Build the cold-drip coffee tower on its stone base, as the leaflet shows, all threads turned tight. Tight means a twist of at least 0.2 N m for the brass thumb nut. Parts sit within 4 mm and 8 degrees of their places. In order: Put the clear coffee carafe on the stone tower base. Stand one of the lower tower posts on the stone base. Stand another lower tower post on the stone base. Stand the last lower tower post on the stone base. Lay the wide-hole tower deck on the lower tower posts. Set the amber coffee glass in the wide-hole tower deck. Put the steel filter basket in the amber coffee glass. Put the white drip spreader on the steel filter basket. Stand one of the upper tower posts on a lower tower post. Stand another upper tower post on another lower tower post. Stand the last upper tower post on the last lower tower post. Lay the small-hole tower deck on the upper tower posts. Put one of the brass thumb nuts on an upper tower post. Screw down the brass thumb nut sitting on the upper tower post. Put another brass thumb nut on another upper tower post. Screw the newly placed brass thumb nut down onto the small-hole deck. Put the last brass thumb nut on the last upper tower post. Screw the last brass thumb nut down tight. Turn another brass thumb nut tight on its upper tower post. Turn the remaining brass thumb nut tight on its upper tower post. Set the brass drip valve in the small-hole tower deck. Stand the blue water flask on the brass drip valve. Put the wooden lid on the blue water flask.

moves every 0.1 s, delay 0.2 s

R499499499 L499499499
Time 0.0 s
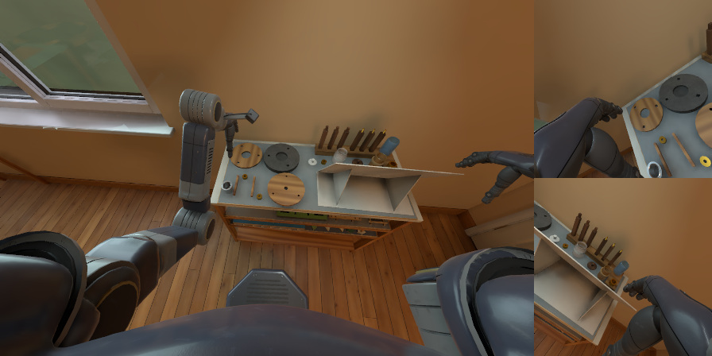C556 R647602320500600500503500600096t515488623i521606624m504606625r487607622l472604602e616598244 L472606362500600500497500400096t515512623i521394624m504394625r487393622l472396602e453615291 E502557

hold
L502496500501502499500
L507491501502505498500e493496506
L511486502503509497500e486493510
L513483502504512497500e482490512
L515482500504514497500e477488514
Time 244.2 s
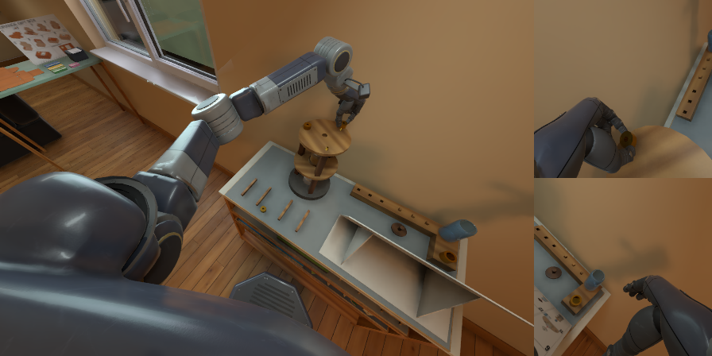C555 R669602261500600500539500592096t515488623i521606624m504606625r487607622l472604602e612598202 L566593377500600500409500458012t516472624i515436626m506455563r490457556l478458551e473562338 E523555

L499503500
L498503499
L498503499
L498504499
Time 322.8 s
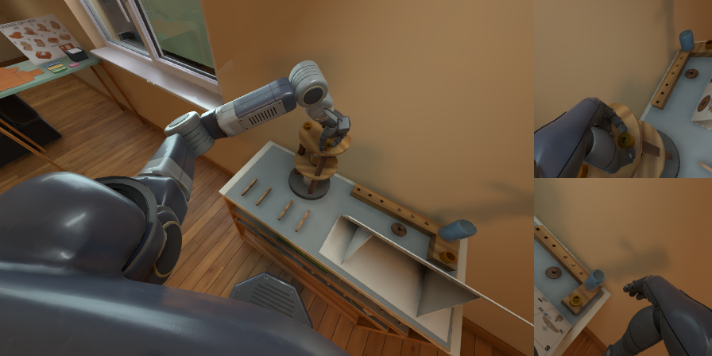C555 R669602261500600500539500592096t515488623i521606624m504606625r487607622l472604602e612598202 L550596353500600500410500457013t514473624i515435625m507456569r490458562l479459556e453573337 E523555

Lt498489498
Li503511497
Lt497488497i504512496
Lt496487498i504512497
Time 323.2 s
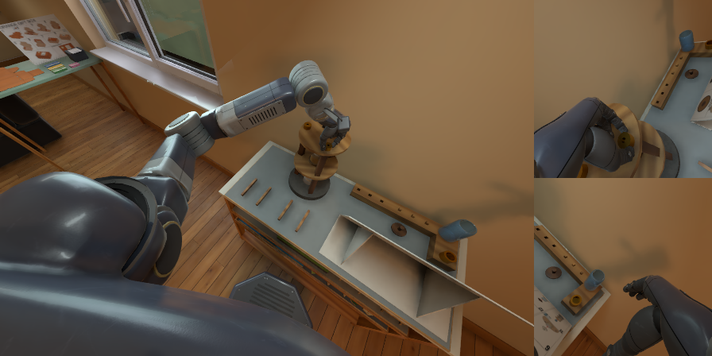C555 R669602261500600500539500592096t515488623i521606624m504606625r487607622l472604602e612598202 L550596353500600500410500457011t513472625i517436626m507456569r490458562l479459556e453573337 E523555

Lt496486498i504512497
Lt497485498i503512497
Lt499486498i502512497
Lt501487498i501512497
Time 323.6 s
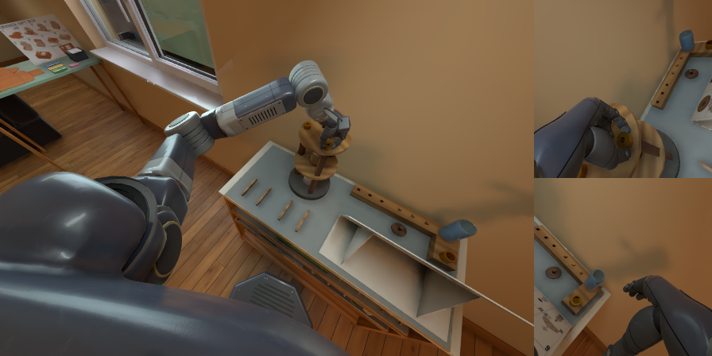C555 R669602261500600500539500592096t515488623i521606624m504606625r487607622l472604602e612598202 L550596353500600500410500457006t506469625i524440626m507456569r490458562l479459556e453573337 E523555

Lt497498500i503501500
Lt495501500i504498500
Lt495502500i504496500
Lt499504499i501495500
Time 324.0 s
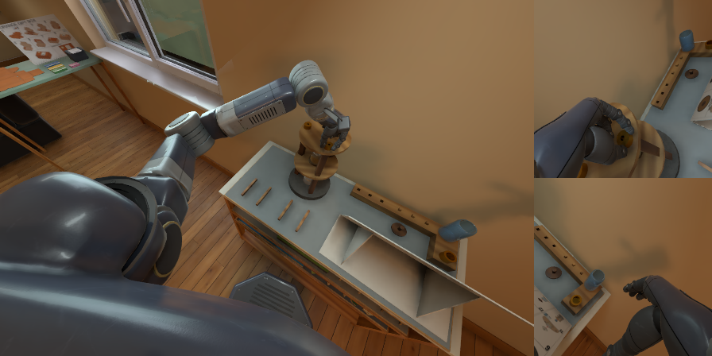C555 R669602261500600500539500592096t515488623i521606624m504606625r487607622l472604602e612598202 L550596353500600500410500457003t501467625i528443625m507456569r490458562l479459556e453573337 E523555

Lt506507500i495493500
Lt512508500i488492500
Lt514507500i486494500
Lt510501500i490499500
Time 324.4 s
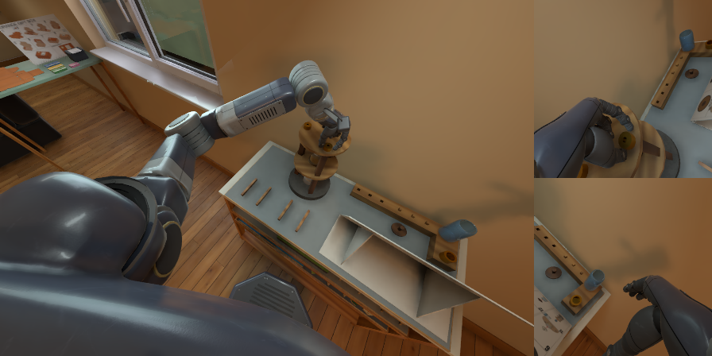C555 R669602261500600500539500592096t515488623i521606624m504606625r487607622l472604602e612598202 L550596353500600500410500457013t504473625i525435625m507456569r490458562l479459556e453573337 E523555

Lt506494499i496506499
Lt503488498i500512498
Lt502487498i501513498
Lt499488498i502512498
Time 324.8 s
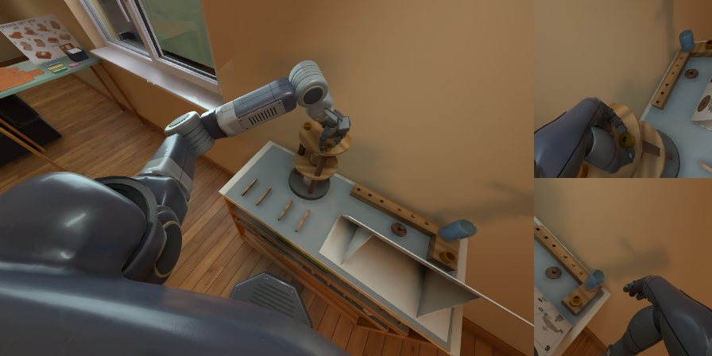C555 R669602261500600500539500592096t515488623i521606624m504606625r487607622l472604602e612598202 L550596353500600500410500457013t514473624i515435625m507456569r490458562l479459556e453573337 E523555

Lt498488497i503512497
Lt497488497i504512496
Lt496487497i504512496
Lt497486498i505513497
